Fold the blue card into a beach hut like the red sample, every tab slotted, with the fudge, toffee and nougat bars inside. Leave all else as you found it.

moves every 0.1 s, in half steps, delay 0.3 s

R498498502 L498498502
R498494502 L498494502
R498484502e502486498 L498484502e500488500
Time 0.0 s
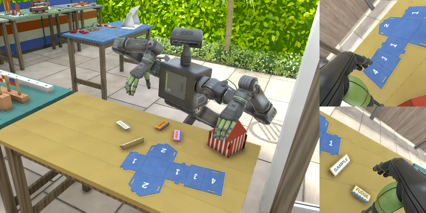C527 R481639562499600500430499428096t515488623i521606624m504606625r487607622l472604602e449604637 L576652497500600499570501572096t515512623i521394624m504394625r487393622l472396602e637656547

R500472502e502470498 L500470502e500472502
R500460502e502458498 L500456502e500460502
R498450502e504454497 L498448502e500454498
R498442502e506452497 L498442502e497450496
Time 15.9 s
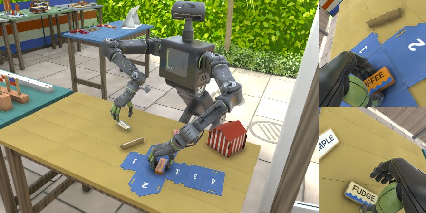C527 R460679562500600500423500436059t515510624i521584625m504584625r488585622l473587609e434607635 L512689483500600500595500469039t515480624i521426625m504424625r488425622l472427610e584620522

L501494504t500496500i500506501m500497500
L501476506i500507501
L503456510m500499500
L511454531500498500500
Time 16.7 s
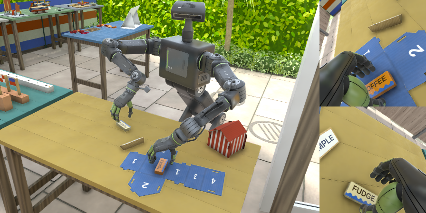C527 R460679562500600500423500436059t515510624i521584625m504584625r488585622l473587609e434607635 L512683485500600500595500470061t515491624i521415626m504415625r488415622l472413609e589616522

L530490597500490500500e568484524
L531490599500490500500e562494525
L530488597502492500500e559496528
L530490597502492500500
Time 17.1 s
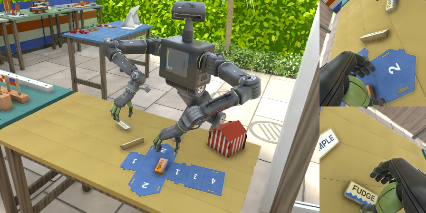C527 R460679562500600500423500436059t515510624i521584625m504584625r488585622l473587609e434607635 L519680503500600500597500476060t515491624i521416626m504416625r488415622l472413609e605612526

L530490597502492500500
L530490595500492500500
L529490589500492500500
L523492573502492500500
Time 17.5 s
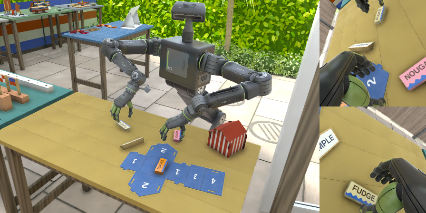C527 R460679562500600500423500436059t515510624i521584625m504584625r488585622l473587609e434608635 L525679523500600500598500482060t515491624i521416626m504416625r488415622l472413609e619611532

L516494552
L508496527
hold
L500498502
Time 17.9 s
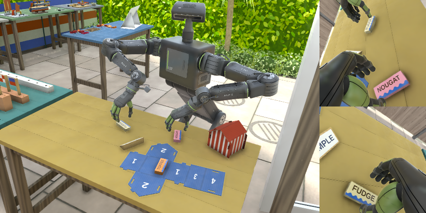C527 R460679562500600500423500436059t515510624i521584625m504584625r488585622l473587609e434607635 L531677541499600500599501488060t515491624i521416626m504416625r488415622l472413609e628614538

hold
L500502502t500496500i500504500m500504500r499504500l500504500
L500526502t501488500i500505500m500503500
L500548500t500497500i500503500m500503500
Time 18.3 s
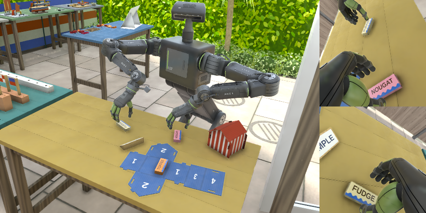C527 R460679562500600500423500436059t515510624i521584625m504584625r488585622l473587609e434607635 L532677544500600500599500489060t515491624i521416626m504416625r488415622l472413609e629614539

L500554500t501486498i500507499m500504499
L500546502t499503500i500500499m500501500
L501528504i500499500
L501510504
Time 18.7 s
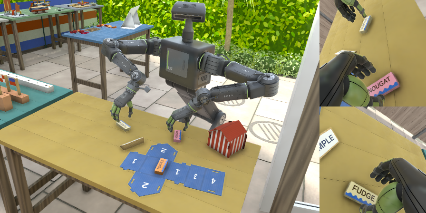C527 R460679562500600500423500436059t515510624i521584625m504584625r488585622l473587609e434607635 L532681544500600500599500489051t516484624i521419626m504418625r487419622l472417610e628615538

L500500502
hold
hold
Lt500488500i500512500m500512500r500512499l500511500
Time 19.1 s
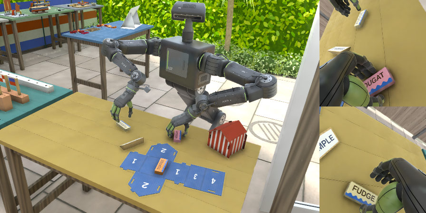C527 R460679561500600500424500436059t515510624i521584625m504584625r488585622l473587609e434607635 L532689544500600501599500489050t515485624i521420625m504420625r487419622l472417609e626615537

hold
Lt500489500i500512500m500512500r501512500l501510500
Lt501500500i500500499m500498500r501503500
Lt501495498i500501499m500497499
Lt501488497i500503499m500499499
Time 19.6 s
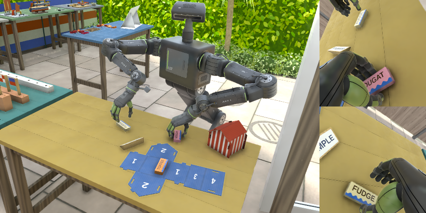C527 R460679562500600500423500436059t515510624i521584625m504584625r488585622l473587609e434607635 L532690544500600500599500489035t515478624i521428626m504428625r487428621l472425610e626615537

Li500505499r500501500
Lt500488498i500508499m500504500l500503500
Li500509498m500504499r500503499
Lm500504499
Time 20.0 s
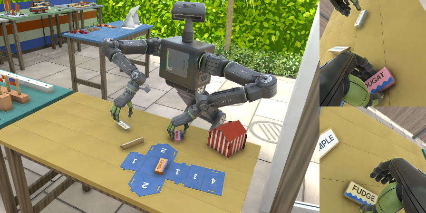C527 R460679562500600500423500436059t515510624i521584625m504584625r488585622l473587609e434607635 L532690544500600500599500489034t516477624i521429625m504428625r488430622l473429610e626615537

Lt500488497i499509498m500504499l500502500
L498486502t500487497
L498464500
L488454486
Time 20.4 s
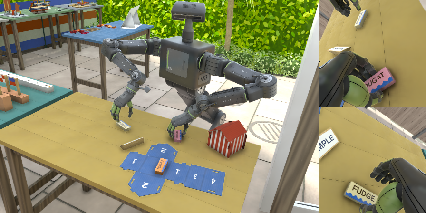C527 R460679562500600500423500436059t515510624i521584625m504584625r488585622l473587609e434607635 L532690544500600500599500489031t516476624i521430625m504430625r488431621l473432610e626615537

L474464461500504500500
L461478439500506500500
L453488424500508500500
L448494419498510500500
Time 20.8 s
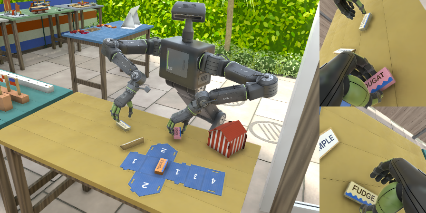C527 R460679562500600500423500436059t515510624i521584625m504584625r488585622l473587609e434607635 L530683542500600500599500489031t516476624i521430625m504430625r488431621l473433610e627615537

L448494419498510500500
L448492419498508500500
L447492417500508500500
L448492419500508500500e422498475
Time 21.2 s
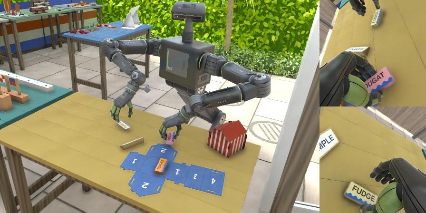C527 R460679561500600500423500436059t515510624i521584625m504584625r488585622l473587609e434607635 L520681525500600500598500482031t515476624i521430625m504430625r488431621l473433610e616612531

L448492419498508500500t499487497i500508499r500501500
L447492417498508500500
L450494418498508500500
L457494429498508500500
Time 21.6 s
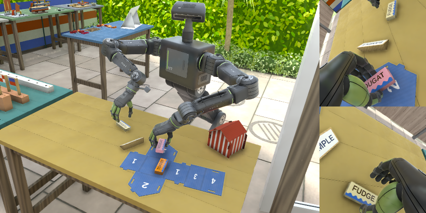C527 R460679562500600500423500436059t515510624i521584625m504584625r488585622l473587609e434607635 L509680506500600501597500476031t515476624i521430625m504430625r488431621l473433610e601612525

L468494446498506500500
L481494466
L492494487
hold
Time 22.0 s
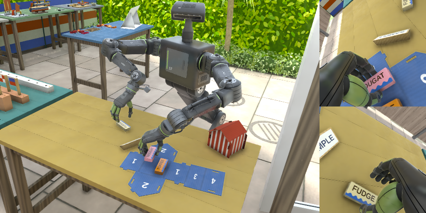C527 R460679561500600500423500436059t515510624i521584625m504584625r488585622l473587609e434607635 L499679490500600501595500470031t515476624i521430626m504430625r488430622l473433610e582616522

hold
L503514504
L503532504e490512499
L501544504
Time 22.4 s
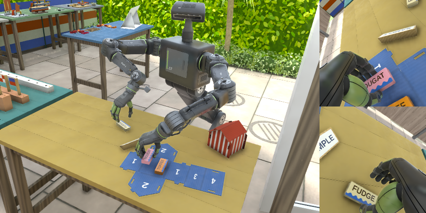C527 R460679562500600500423500436059t515510624i521584625m504584625r488585622l473587609e434607635 L497679487500600500595500469031t515476624i521430626m504430625r488430622l473433610e576617522

L501542504
L501530504
L500510502
L501502504
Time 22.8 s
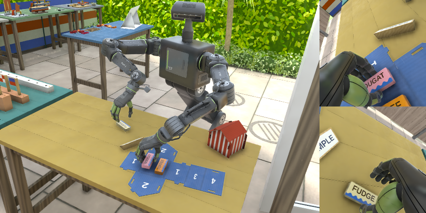C527 R460679562500600500423500436059t515510624i521584625m504584625r488585622l473587609e434607635 L497686487500600500595500469031t515476624i521430626m504430625r488430622l473433610e575619522

hold
hold
R501526504t500505500i500498500m500499500r500496500l500496500
R501550506t501519498i500491499m500495499
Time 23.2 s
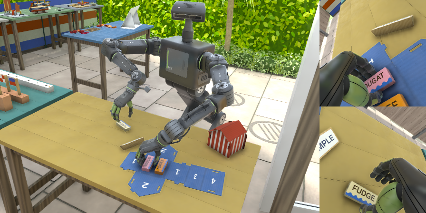C527 R460679562500600500424500436059t515510624i521584625m504584625r488585622l473587609e434607635 L497689487500600500595500469031t514476624i521430626m504430625r488431622l473433610e575622522

R501554506t500507500i500497500m500498500
R501544504t501520497i500489499m500493499
R501528504t499491501i500502501m500500501
R501512504i500503500
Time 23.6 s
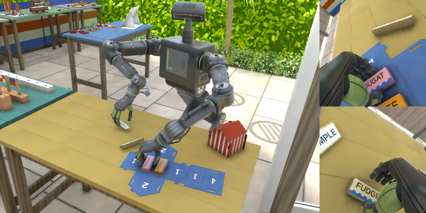C527 R460685562500600500424500435045t516520624i521579625m504581625r488582622l473583609e434611635 L497689487500600500595500469031t514476624i521430626m504430625r488431622l473433610e575622522

R500502502t499485501
Rt500494500
Rt500499500
hold
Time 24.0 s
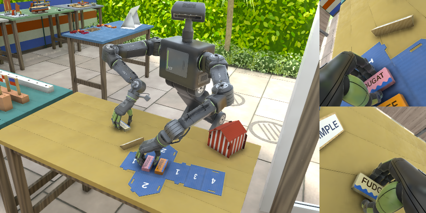C527 R460691562500600500424500436049t515516624i521579625m504580625r488581622l473583609e434615634 L497689487500600500595500469031t514476624i521430626m504430625r488431622l473433610e575622522

Rt500507500i500494500m500494500r500494500l500495500
Rt500512500i500488500m500488500r500488500l500489500
Rt500512500i500488500m500488500r500488500l500489500
Rt501500500i500499500m500499500r500495500l500495500
Rt500500499i500502499m500503499l500499500
Rt500507498i500500499m500502499
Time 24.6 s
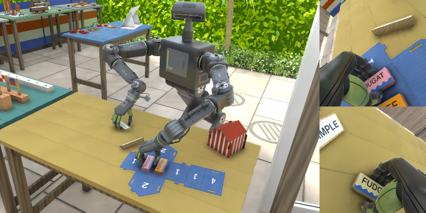C527 R460691562500600500424500436042t515518624i521575625m504575626r488576622l473578609e434615634 L497689487500600500595500469031t514476624i521430626m504430625r488431622l473433610e575622522

Rt501516497i500492499m500494499r500498499l500497500
R498498502l500496500
Rt501511498i500492499r500497499
Rt500511498i500492499l500498500
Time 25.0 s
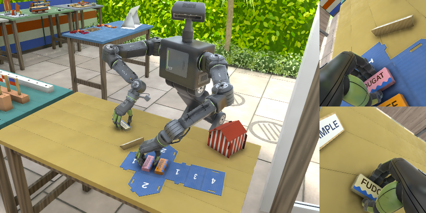C527 R461691562500600500424500436036t515522624i521572625m504573625r488571622l473572609e434615634 L497689487500600500595500469031t514476624i521430626m504430625r488431622l473433610e575622522

hold
R496496503500502500500t500512497 Lt501490498i500506499r499502499
R475488506500506500500r500499500 Lt500497500i500502500m500501500r500501500
R449478507500512500500 L501498504t500501500i500499500m500499500r500499500l500499500
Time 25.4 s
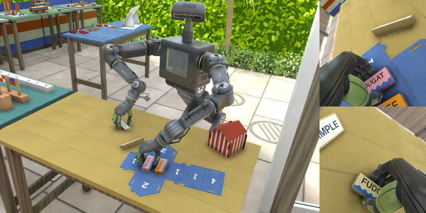C527 R460691562500600500424500435031t516525624i521571625m504570625r487570621l472568609e434615634 L497689487500600500595500469031t514476624i521430626m504430625r488431622l473433610e575622522

R425468509500516500500 L499476506t500503500i500497500m500497500r501496500l500496500
R411460511498520500500e479472539 L496454513500498500500t500504500i500495500m500494500r500494500l500494500
R405458514498520500500e481470539 L481450537500488500500t500507500i500492500m500493500r500492500l500487500
R405458516500522500500e485476535 L467466563500480500500t500505500i500495500m500495500
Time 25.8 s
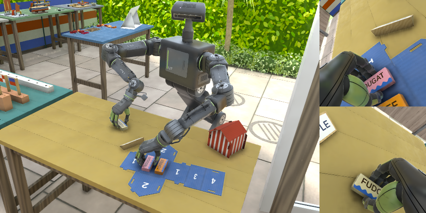C527 R455689563500600500421500439031t516525624i521570626m504570625r487570621l472568609e432614637 L497689487500600500595500469033t514477624i521430626m504430625r487430622l473433610e575622522

R407458514500522500500e488482530 L457476583500474500500t501503500r500497500l500493499
R411460511500520500500e491484523 L451480592500470500500e500452502
R429470510500516500500 L449484596500470500500e478444503
R451476507500510502500 L449482596500470500500
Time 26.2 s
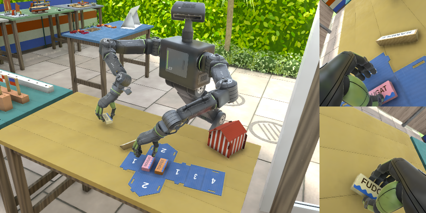C527 R436681565500600500413500452031t515525624i521570626m504570625r487570621l472568609e428609645 L493681494500600500597500477046t514484624i521422626m504423625r487423622l472421610e579616522

R475488506500506502500 L451484594500470500500
R492494503 L454484589500470500500
L454486589500472500500e440460517
L452484590500470502500e449498509
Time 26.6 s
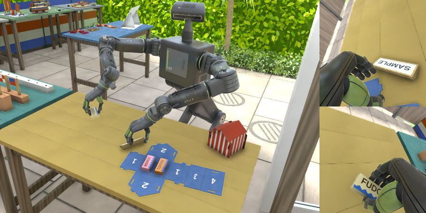C527 R420675567500600500407500462031t515525624i521570626m504570625r487570621l472568609e427606649 L483678513500600500600500498047t515484624i521422626m504422625r487422622l472419609e576604522

R502498502 L459486577502472502500
L470488555500480502500
L483494533500488500500
L494496515
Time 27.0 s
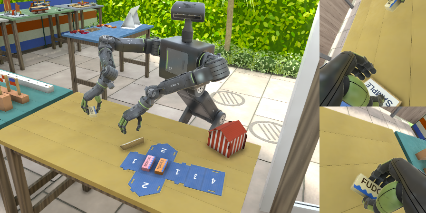C527 R419674567500600500407500463031t515525624i521570626m504570625r487570621l472568609e427606649 L472675532500600500598500519047t515484624i521422626m504422625r487422622l472419609e564595526

hold
hold
L502498500
hold
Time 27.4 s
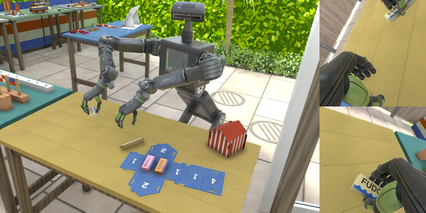C527 R419674567500600500407500463031t515525624i521570626m504570625r487570621l472568609e427606649 L468674540500600500596500529047t515484624i521422626m504422625r487422622l472419609e558595527

hold
L502500500
hold
hold
hold
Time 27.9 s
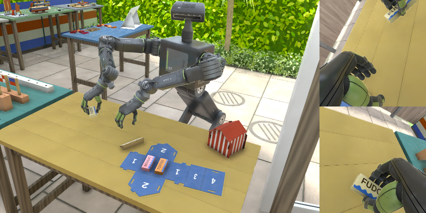C527 R419674567500600500407500463031t515525624i521570626m504570625r487570621l472568609e427606649 L468674540500600500596500529047t515484624i521422626m504422625r487422622l472419609e558595527

B500500501
B501499507
B503498517
B505496529
R500498500 L502498500 B507494539
B508493549
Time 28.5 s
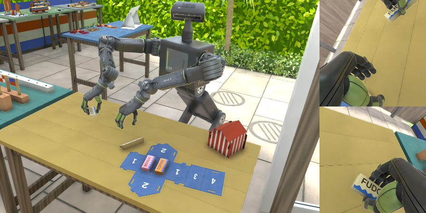C527 R419674566500600500407500463031t515525624i521570626m504570625r487570621l472568609e427606649 L468674539500600500596500529047t515484624i521422626m504422625r487422622l472419609e559595527

B510492557
Ri499492498 B511492565
B513491570
B513490575
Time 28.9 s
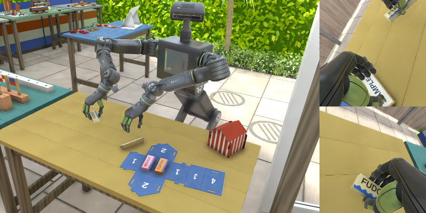C527 R424674555500600500411500455031t515525624i521570626m504570625r487570621l472568609e424606635 L475674532500600500593500538047t515484624i521422626m504422625r487422622l472419609e569595529

B514489579
B514490581
B515490581
B514490579
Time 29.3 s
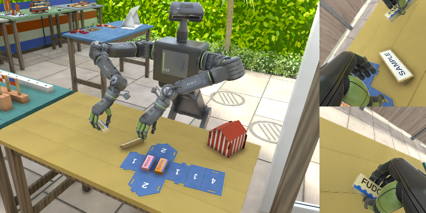C527 R441674528500600500423500436031t515525624i521570625m504570625r487570621l472568609e422606609 L496674518500600500582500557047t515484624i521422626m504422625r487422622l472419609e586595534

B513490575
B512490572
B511491565
B510492558
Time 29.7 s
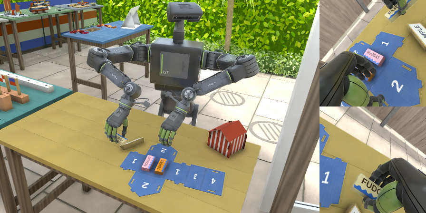C527 R464674504500600500441500419031t515525624i521570625m504570625r487570621l472568609e427606578 L521674508500600500566500575047t515484624i521422626m504422625r487422622l472419609e604595545

B509494550
B507495541
B505496530
Rt499512497m500496498r501500501 B503497519
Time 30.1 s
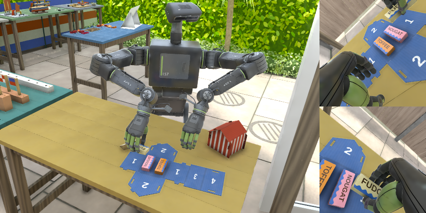C527 R488674490500600500458500409031t515525624i521570625m504570625r487570621l472568609e437606555 L542674504500600500550500587047t515484624i521422626m504422625r487422622l472419609e617595557

B502499508
hold
Rr500497500
hold
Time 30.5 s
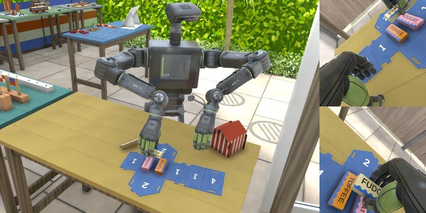C527 R500674485500600500466500406031t515525624i521570625m504570625r487570621l472568609e443606544 L553674504500600500541500591047t515484624i521422626m504422625r487422622l472419609e622595564

hold
R504514501
R510530501500502500500
R514538500
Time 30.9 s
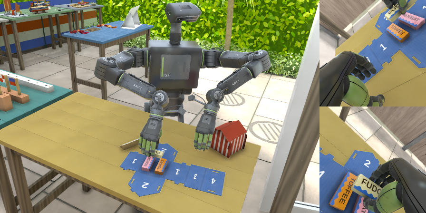C527 R501674484500600500467500406031t514524624i521570625m504570625r488570623l472568609e444606544 L554674504500600500541500591047t515484624i521422626m504422625r487422622l472419609e623595564

R514534500500502500500
R510530503t502512497r500497499
R504524501
R500516502
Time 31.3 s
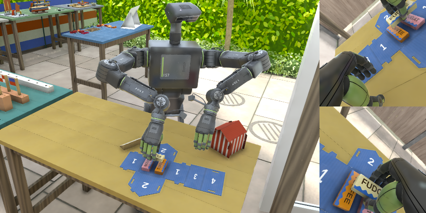C527 R503680484500600500466500406031t514524624i521570625m504570625r488570623l472568609e446609543 L554674504500600500541500591047t515484624i521422626m504422625r487422622l472419609e623595564

R498506502
R498500502
hold
R500498502
